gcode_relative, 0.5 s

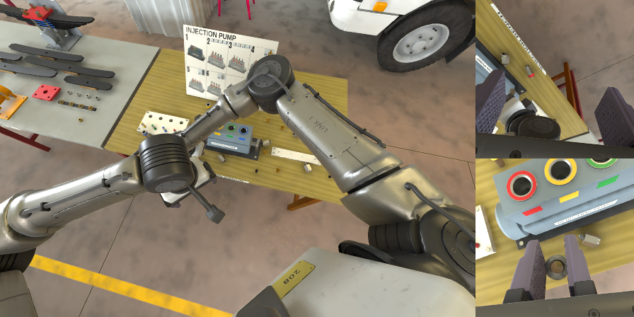R 549 -95 193, 34 -57 -75, -86 -51 -1, 23. L 348 5 359, 0 0 -100, 0 100 0, 94. Base. Camera 207 -32 787, 31 -21 -93, -57 -82 0

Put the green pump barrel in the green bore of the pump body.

T1 G91 G1 X-24.3 Y-91.2 Z32.4 A0.0 B0.0 C0.0 S0.0
